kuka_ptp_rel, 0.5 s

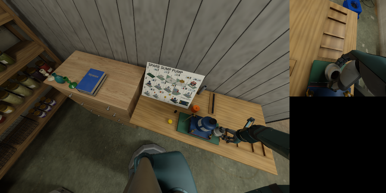R joints -29 39 105 36 87, 481 269 931, -31 52 -80, 42 -68 -60, 58, tips 14 10 124, 24 82 125, 6 84 125. Torso joints 703. Base. Head 83 62. Camera -52 237 1635, 6 47 -88, 99 -12 0

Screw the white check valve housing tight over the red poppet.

PTP_REL {A1 -2.60, A2 -2.46, A3 5.09, A4 -2.59, A5 45.91}
GRIP(43.3)
